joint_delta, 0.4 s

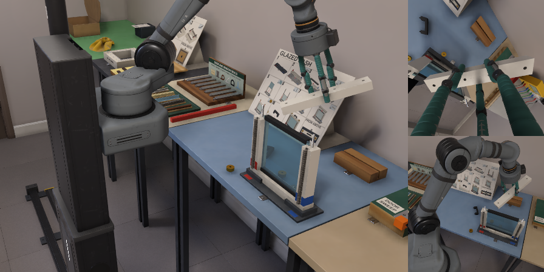R joints -35 72 28 83 -12 58 37, 591 -199 311, 30 -17 -94, 95 0 30, 57. Torso joints 872. Base. Camera -296 -1056 769, 44 77 -45, 87 -49 1

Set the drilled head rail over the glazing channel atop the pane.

R550485474481417698717491 B500500500
